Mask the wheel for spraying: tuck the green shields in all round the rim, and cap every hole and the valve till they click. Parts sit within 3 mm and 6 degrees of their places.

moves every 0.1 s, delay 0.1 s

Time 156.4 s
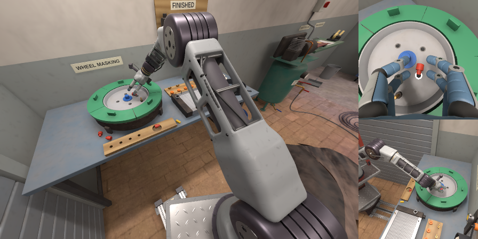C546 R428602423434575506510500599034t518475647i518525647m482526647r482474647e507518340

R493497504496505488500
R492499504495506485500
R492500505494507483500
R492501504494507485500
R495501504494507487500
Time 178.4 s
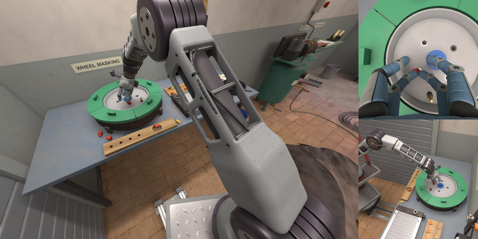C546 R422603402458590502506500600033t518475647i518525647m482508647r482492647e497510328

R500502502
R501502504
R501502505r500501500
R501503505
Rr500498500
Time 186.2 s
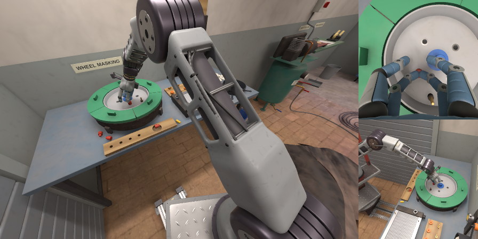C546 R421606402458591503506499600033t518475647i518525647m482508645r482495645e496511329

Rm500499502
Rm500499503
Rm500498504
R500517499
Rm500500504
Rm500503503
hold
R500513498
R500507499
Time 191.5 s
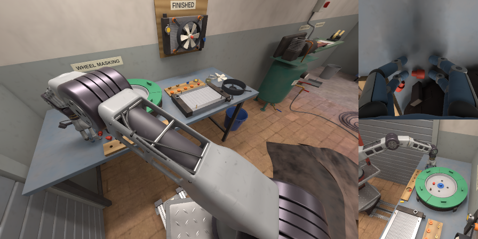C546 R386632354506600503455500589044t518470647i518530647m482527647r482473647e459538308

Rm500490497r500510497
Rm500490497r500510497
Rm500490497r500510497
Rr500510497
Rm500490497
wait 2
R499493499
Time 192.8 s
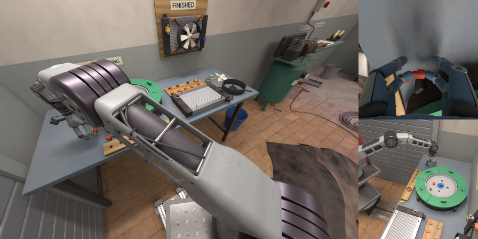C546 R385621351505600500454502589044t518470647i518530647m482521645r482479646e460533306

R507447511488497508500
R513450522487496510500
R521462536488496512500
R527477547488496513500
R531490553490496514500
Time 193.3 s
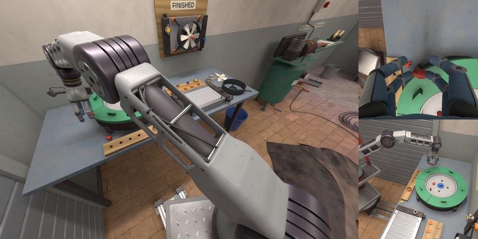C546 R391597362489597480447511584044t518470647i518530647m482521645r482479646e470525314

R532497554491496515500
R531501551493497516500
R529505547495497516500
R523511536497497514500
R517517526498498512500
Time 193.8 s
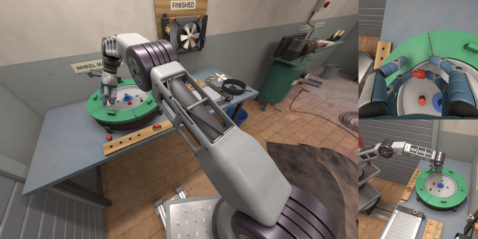C546 R407597389463586466439505579044t518470647i518530647m482521645r482479646e487532335

R510518514499499509500
R505514507500499507500
R501509502
hold
hold
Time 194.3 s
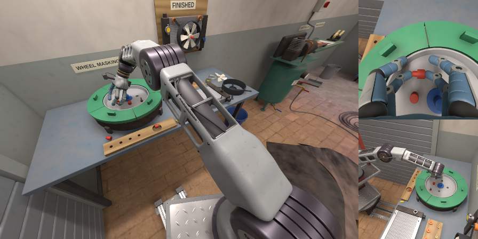C546 R410604393455582464437500578044t518470647i518530647m482521645r482479646e490534339

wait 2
R500505500
R500511500
R499514500
R499511500
R499506500
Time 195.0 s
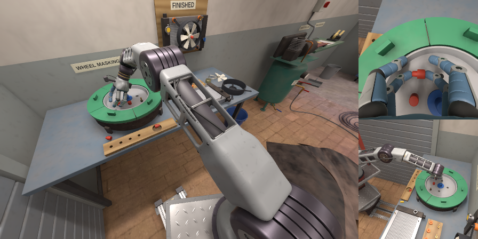C546 R410607393456582464437500578044t518470647i518530647m482521645r482479646e490535339

hold
R500500500
hold
Rm500506500r500494500
hold
Rm500505499r500495499
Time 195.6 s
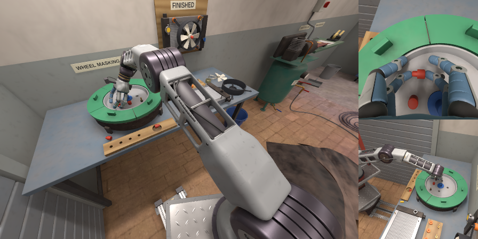C546 R410609393456582464437500578044t518470647i518530647m482524645r482476646e489536339

Rm500506500r500494500
Rm500503501r500497501
Rm500501501
Rm500500501r500500501
Rm500499501
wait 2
R500492500499501499500t500498500i500502500m500504500r500496500
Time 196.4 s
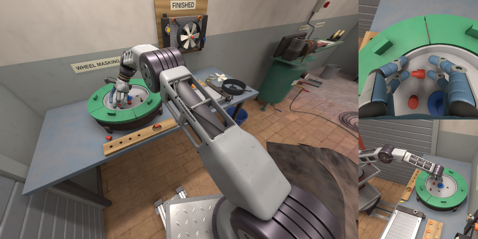C546 R410609393456582464437500578044t518470647i518530647m482528647r482472646e489536339

R500484500499503498500
R499485501499507494500
R497492501498513490500
R496497501496519486500
R497497502496523483500
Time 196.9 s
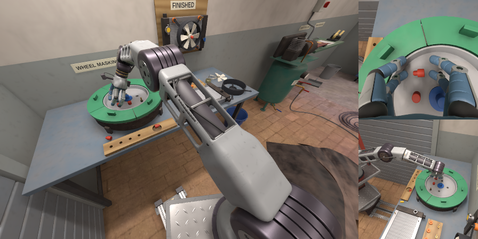C546 R409604393459585467446506584047t518468647i518531647m482532647r482468646e489534338

R497499503497526482500
R497498503499528483500
R497497503500529485500
R498498504500529486500
R498499503501530487500
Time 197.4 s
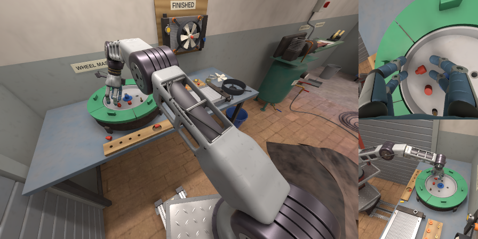C546 R408603395472594479494520598047t518468647i518532647m482532647r482468646e484534335

R499499504503531487500
R499497504504531489500
R499499504505531491500
R500498504505530493500
R500499504505527494500
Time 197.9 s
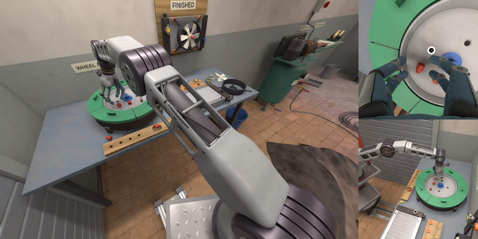C546 R408602398486599498555510583047t518468647i518532647m482532647r482468646e480531329

R500500504505523496500
R500500502505519497500
R500500501504513498500
R500500501503509499500
hold
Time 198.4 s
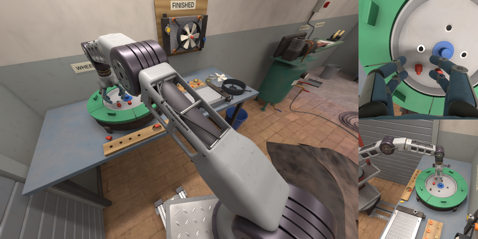C546 R408602400492599509579501561047t518468647i518532647m482532647r482468646e478529327

hold
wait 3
Rt500504500i500497500m500497500r500503500
Rt500505500i500495500m500495500r500505500
Rt500505500
Rt500504500i500495500m500495500r500505500
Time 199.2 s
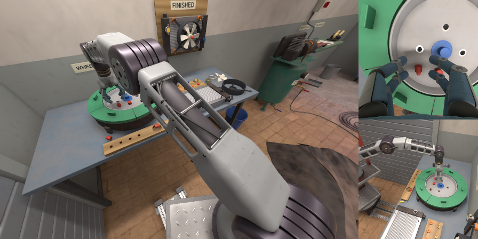C546 R408602400493599510581500558041t518472647i518529647m482529647r482471646e478528326

Rt500503499i500496499m500496499r500504499
Rt500507498i500491498m500491498r500509498
R500504500t500501500i500499500m500499500r500500501
R499512501t500499501i500501501r500499501
R499516501500499500500
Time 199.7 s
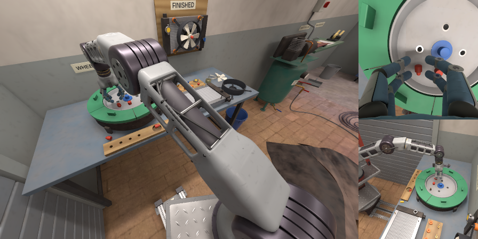C546 R408603400493599510581500558028t518477646i518522646m482522646r482477646e478529327

R499516501
R500513501i500501500
R500513501
R500508500
hold
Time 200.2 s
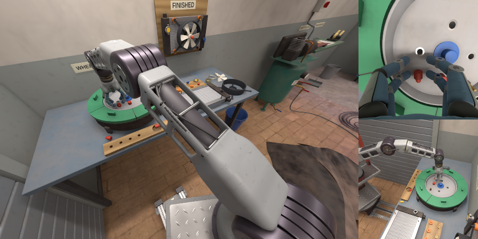C546 R408610400493599510581500559033t518475647i518525647m482525646r482475647e477532327

R500500500
hold
hold
Rm500498501r500502501
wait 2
Rm500497500r500503500
Rm500497500r500504500
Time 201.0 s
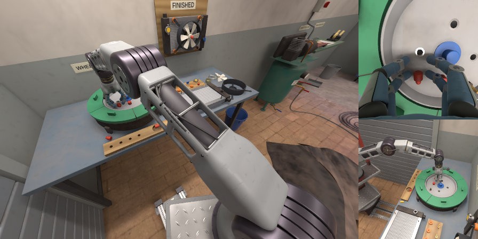C546 R408611400493599510581500559033t518475647i518525647m482523647r482477648e477532327

Rm500497500
Rm500497500r500504500
Rm500496500r500504499
Rr500504499
Rm500496499r500504499
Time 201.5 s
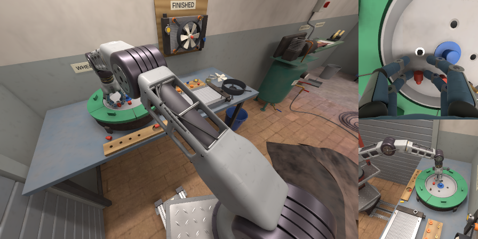C546 R408611400493599510581500559033t518475647i518525647m482519647r482482647e477532327

Rm500495499r500504499
hold
R500499500
R500493500r500504499
R500484499
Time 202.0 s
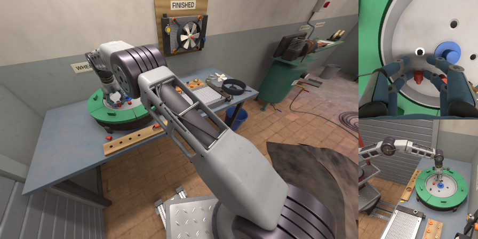C546 R408610400493599510581500559033t518475647i518525647m482517647r482483647e477532327

R501476499500498500500
R501472498502496501500
R501467498505492504500
R502464498508487507500
R509468502509483510500
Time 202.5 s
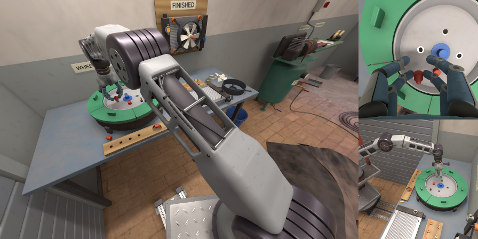C546 R408596400488598514575500566033t518475647i518525647m482517647r482483647e480523324

R515475506509482511500
R518483510508484509500
R517491510506488507500
R510497506503493504500
R504499502501498502500
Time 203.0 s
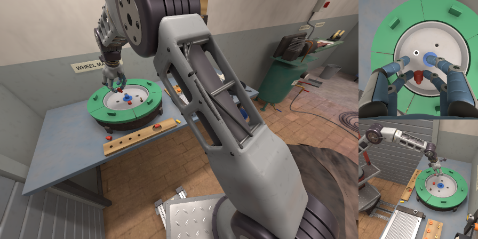C546 R415586403468592522555500583033t518475647i518525647m482517647r482483647e493505320

hold
hold
R508499505501496503500
R516499510503491506500
R524499514504488508500
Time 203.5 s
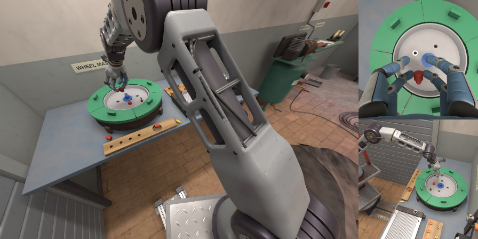C546 R417586405464591521551500586033t518475647i518525647m482517647r482483647e495503320

R526500515504486509500
R528499517504486511500
R528500517504486511500
R528503516504485511500
R527507516503483512500
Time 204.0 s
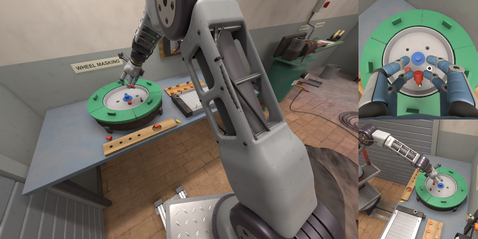C546 R431585413444581517529500596033t518475647i518525647m482517647r482483647e507500325

R524514514502482514500
R520520512502481515500
R514525508502482514500
R508528504501484513500
R504524502500488510500
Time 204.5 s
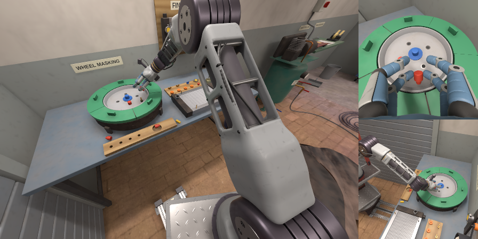C546 R440595418424565498498500600033t518475647i518525647m482517647r482483647e516510338

R502518501499492507500
R500509500
R500504500
hold
hold
hold
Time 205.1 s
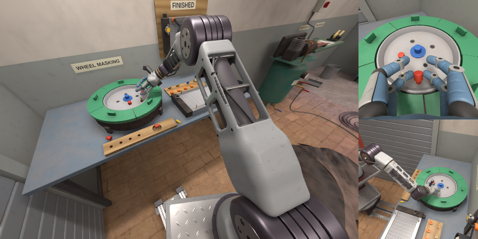C546 R441601418420559490488500599033t518475647i518525647m482517647r482483647e517520345

R504504500
R508507500
R509505501
R509498501
R509495501
R509495501
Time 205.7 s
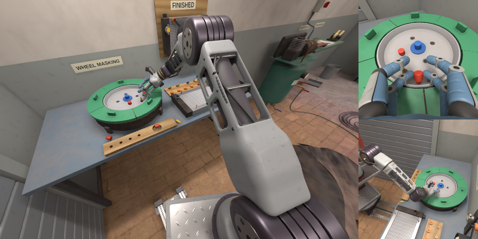C546 R445602418420559490488500599033t518475647i518525647m482517647r482483647e520519345

R509497501500499500500
R509498501
R506499501
hold
hold
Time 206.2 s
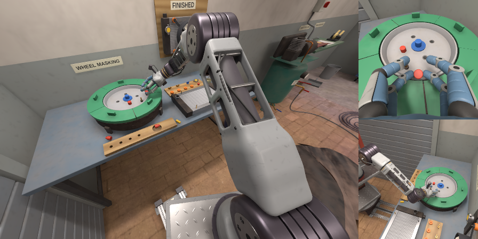C546 R449601419420559489487500599033t518475647i518525647m482517647r482483647e521519346

R493499500500501500500
R485498500500502499500
R476498503500506498500
R469498507501511498500
R457499510501516498500
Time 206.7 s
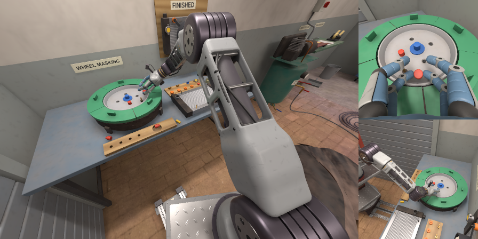C546 R442600420420560494493500600033t518475647i518525647m482517647r482483647e517518344

R448500513501520498500
R444502515501522499500
R446502515501523501500
R453504513500520502500
R462504510500517502500
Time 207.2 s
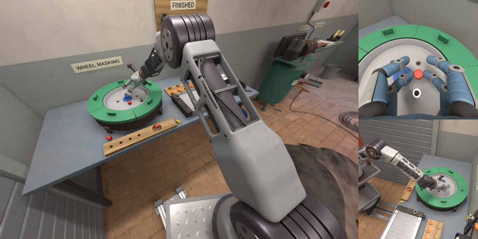C546 R418600427423561520525499597033t518475647i518525647m482517647r482483647e504519339

R473503508500512502500
R481502505501508501500
R491502503
R497500500500502500500
hold
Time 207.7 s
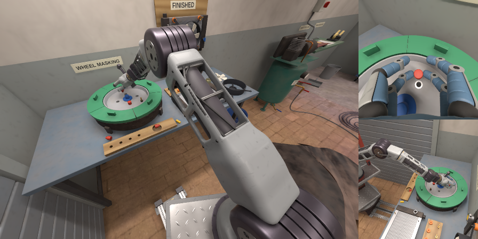C546 R405602431427559535543500590033t518475647i518525647m482517647r482483647e496524337

hold
hold
R502500499499500499500
R504501498498500497500
R506501497498500495500
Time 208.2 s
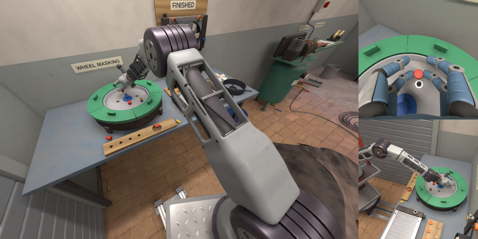C546 R406602431429561535544500590033t518475647i518525647m482517647r482483647e496523337

R506501497497500494500
R506502497497500494500
R505504498498500495500
R503507499
R501508499
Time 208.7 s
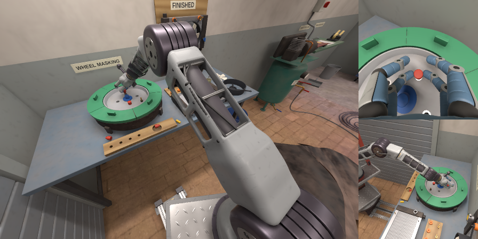C546 R408604430434568532544500590033t518475647i518525647m482517647r482483647e496522336

R501507500
R500502500
hold
hold
R500500500m500513500r500487500
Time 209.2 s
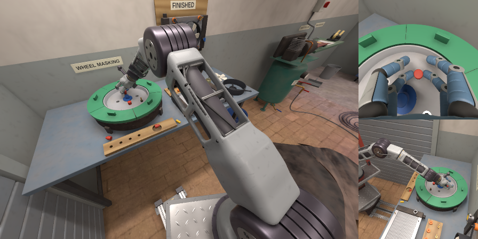C546 R408605429434568532544500590033t518475647i518525647m482517647r482483647e496523337

Rm500517499r500483499
hold
Rm500506499r500494499
Rm500497500r500503500
Rm500494500r500506500
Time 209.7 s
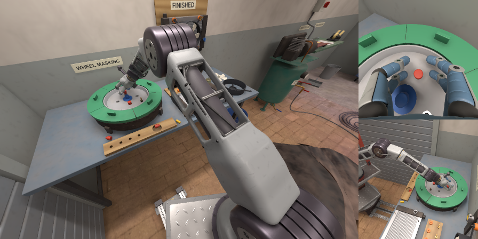C546 R408605429434568532544500590033t518475647i518525647m482531647r482469646e496523337

hold
hold
hold
R500494500499500499500
R500488500499501498500
R499488500499502497500
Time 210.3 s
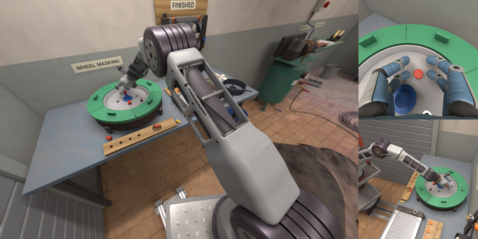C546 R408604429435569532544500590033t518475647i518525647m482527647r482473646e496522336

R499494500498503497500
R499497500497503496500
R499498500498503496500
R498499501498503495500
R499499501497503495500
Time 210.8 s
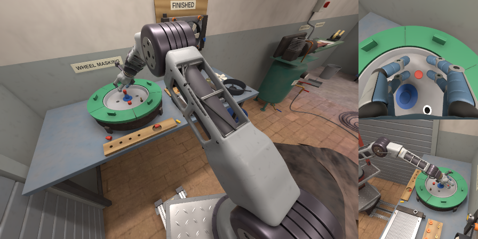C546 R408601430440573533548500588033t518475647i518525647m482527647r482473646e494522335

R499499501497504495500
R499499500497504495500
R498498500497504494500
R499498501496504494500
R499499501496504494500
